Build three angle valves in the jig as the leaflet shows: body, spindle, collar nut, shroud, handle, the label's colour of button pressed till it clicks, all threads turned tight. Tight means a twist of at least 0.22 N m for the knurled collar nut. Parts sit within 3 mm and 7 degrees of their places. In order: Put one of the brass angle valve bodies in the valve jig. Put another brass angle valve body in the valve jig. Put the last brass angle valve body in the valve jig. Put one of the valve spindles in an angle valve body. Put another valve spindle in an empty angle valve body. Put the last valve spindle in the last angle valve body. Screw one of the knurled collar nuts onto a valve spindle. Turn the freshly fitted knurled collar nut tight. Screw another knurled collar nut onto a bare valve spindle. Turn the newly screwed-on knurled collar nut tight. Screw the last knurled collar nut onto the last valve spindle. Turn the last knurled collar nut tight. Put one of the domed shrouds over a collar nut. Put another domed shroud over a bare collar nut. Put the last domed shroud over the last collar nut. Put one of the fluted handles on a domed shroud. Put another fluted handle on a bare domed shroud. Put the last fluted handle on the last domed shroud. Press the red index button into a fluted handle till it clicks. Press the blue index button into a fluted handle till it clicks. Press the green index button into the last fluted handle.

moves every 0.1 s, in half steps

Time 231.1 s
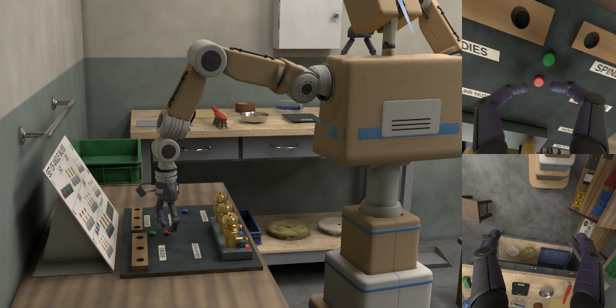C513 R619543778500600500405500470126t500426646i500574647e657488731 L458650630500600500449500586031t500524630i500477630e487529635

L503516499
L503508499
L503502499t500497500i500505500
Li500505500
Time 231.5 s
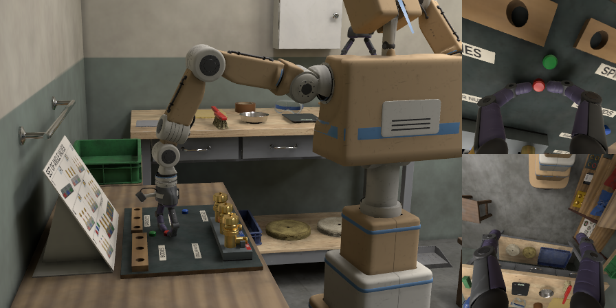C513 R619543779500600500405500470126t500426646i500574647e657488731 L458653630500600500449500586021t500519630i500482630e486532635

Lt500497500
Lt500497500i500502500
Lt500496497i500508496
Lt500490493i500517489
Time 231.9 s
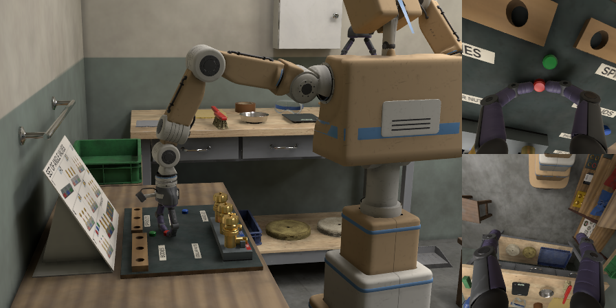C513 R619543779500600500405500470126t500426646i500574647e657488731 L458653630500600500449500586016t500517630i500485630e486532635

Lt500486490i500524483
Li500522485
L503492499t500485492i500524485
L508474494
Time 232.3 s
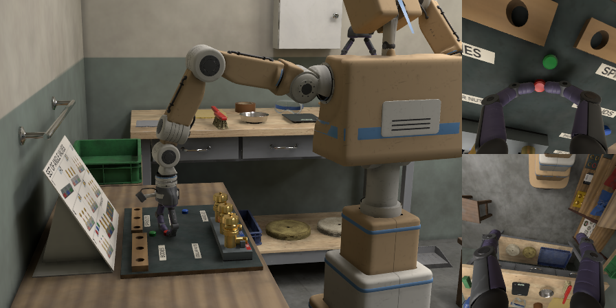C513 R619543778500600500405500470126t500426646i500574647e657488731 L458653630500600500449500586013t500516629i500486630e486532635

L518454489
L538438472t500485491i500524484
L558432455
L569434446
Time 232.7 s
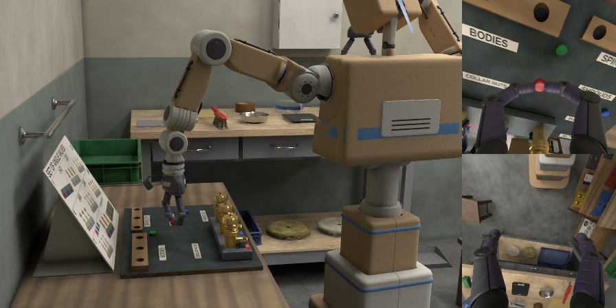C513 R619543779500600500405500470126t500426646i500574647e657487731 L465641625499600500449500586013t500516630i500487630e491520634

L574440446
L577444442
L580446439
L584450438
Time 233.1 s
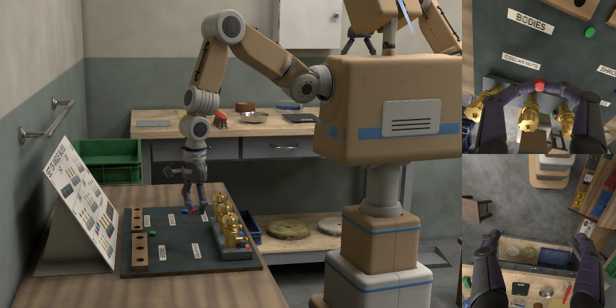C513 R619543778500600500405500470126t500426646i500574647e656488731 L481630613499600500450500586013t500516630i500487630e499508632

L584456438
L582468440
L574480446e532490470
L555488459
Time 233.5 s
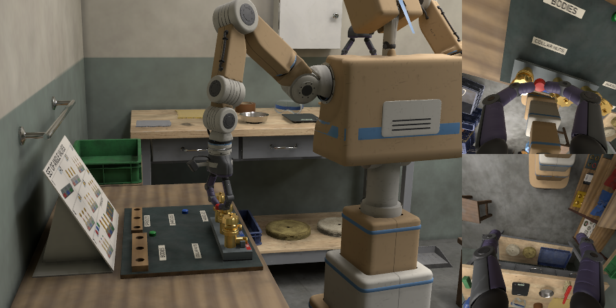C513 R619543778500600500405500470126t500426646i500574647e656488731 L497623600499600500450499586013t500516630i500487630e507503627

L538494472
L522498484
L511500491
L506500495
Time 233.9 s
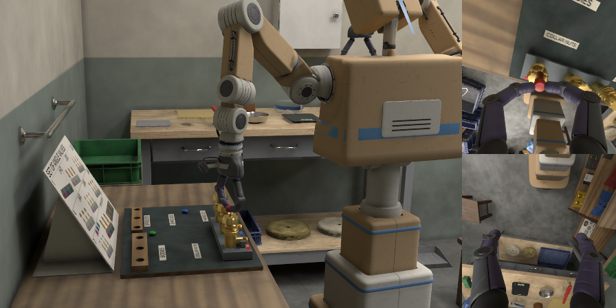C513 R619543779500600500405500470126t500426646i500574647e656488731 L503623596500600500450500586013t500516630i500487630e509503624

hold
hold
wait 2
L503500497
L503504497
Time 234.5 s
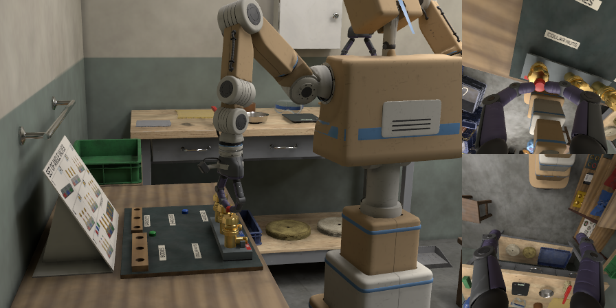C513 R619543778500600500405500470126t500426646i500574647e656488731 L503623596500600500449500586013t500516630i500487630e509503624

L503506497
L503506497
L503506499
L503508499i500524482
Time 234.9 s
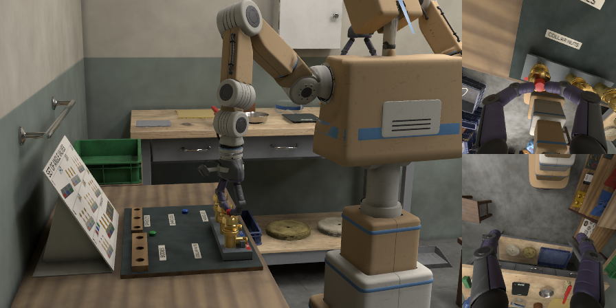C513 R619543778500600500405500470126t500426646i500574647e656488731 L503625596500600500450500586013t500516629i500486630e509505623

L503508499
L501510498
L501508498
hold
